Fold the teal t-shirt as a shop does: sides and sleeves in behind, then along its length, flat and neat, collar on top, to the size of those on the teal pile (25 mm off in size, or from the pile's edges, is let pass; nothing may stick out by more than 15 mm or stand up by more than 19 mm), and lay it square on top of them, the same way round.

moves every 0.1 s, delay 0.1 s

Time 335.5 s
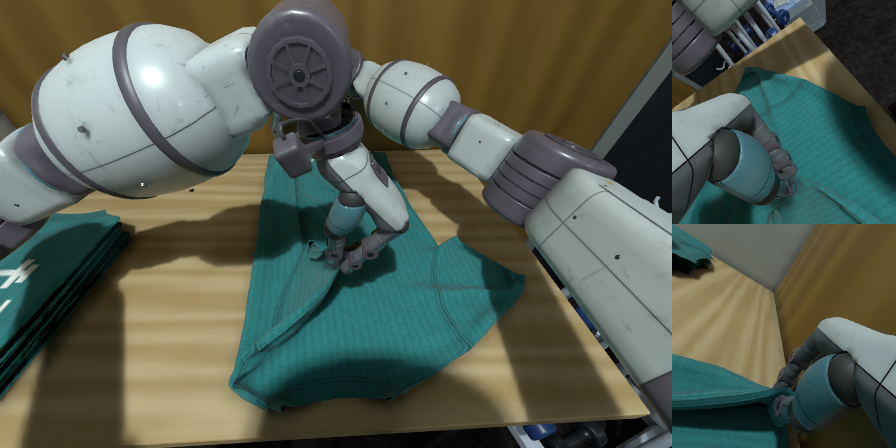C544 R465591427469595505407468519000t523551651i530570654m506567653e571557331 L503580314466594498406466492000t521453654i530436655m506434655e389554312 E497544

R503507500500500503500 L509518501500500503500
R503506500 L508518500500500502500
R502506500500500502500 L507518501500500502500
R501504501500500502500 L506516501
R502505501500500502500e503503499 L505515501500500502500
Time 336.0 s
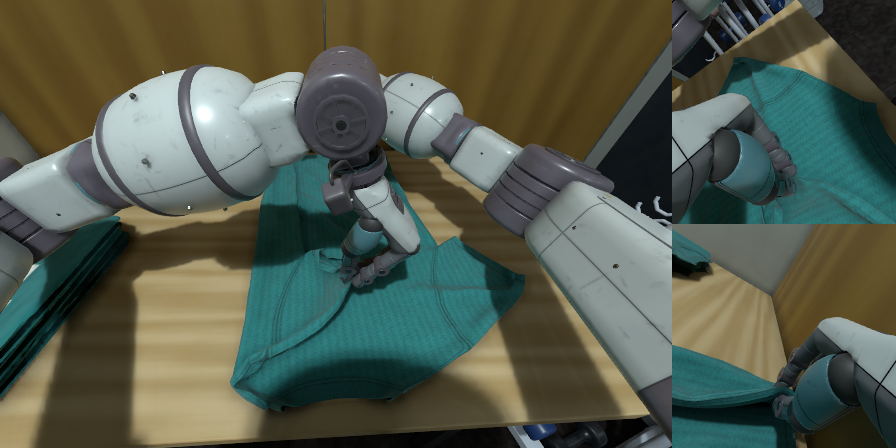C544 R466594427465593505409464520000t523551651i530570654m506567653e572561330 L507590315462592498408462492000t521453654i530436655m506434655e395558314 E497544

R502505500500500502500e503502499 L503513501
R502504500 L502511500500500501500
R501501500500500501500 L501506500
hold
L500500500
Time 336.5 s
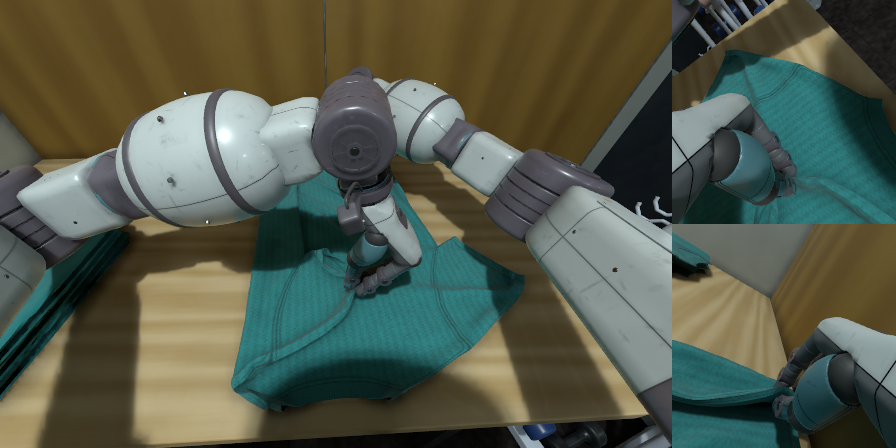C544 R467596427463593505409462519000t523551651i530570654m506567653e573562330 L508594315460592498409460492000t521453654i530436655m506434655e396560315 E497544

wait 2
R501501500 L502502501501500501500
R502501500500500501500 L504504501
R503502500500500502500 L506505501500500501500
R504503501499500502500 L507506501500500501500
R505503501499500503500 L506507502500500501500
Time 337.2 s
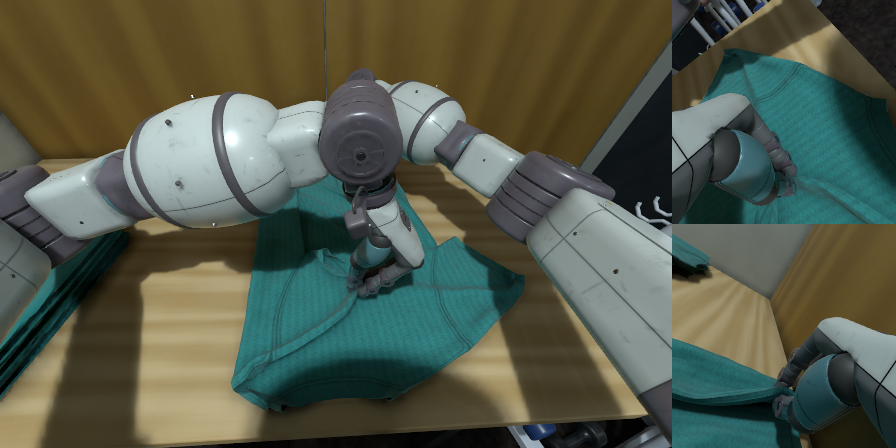C544 R468597427461592505410461520000t523551651i530570654m506567653e574564329 L510596316459591498409459492000t521453654i530436655m506434655e399561316 E497544

R505502500 L505507502500500501500
R505503500500500502500 L505506501
R503502500 L504505500
R502502500 L502503500
hold
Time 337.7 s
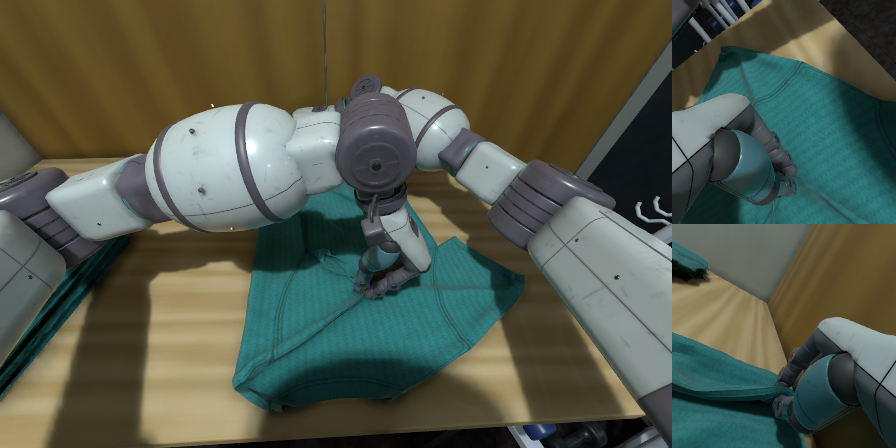C544 R470598427458591504412458520000t523551651i530570654m506567653e575566328 L512599316457590498410457492000t521453654i530436655m506434655e401562316 E497544

hold
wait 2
R501500500t500506498i499494498m500501500 Lt502489496i499507498m500500499
Rt499492501i499506500m500511501 Lt501504498i500491500m500488500
R501500500t499479502i500516501m500515501 L501499500t501519499i500477500m500476501
R502500500t499476502i500519501m500516501 Lt501523500i500473499m500482500
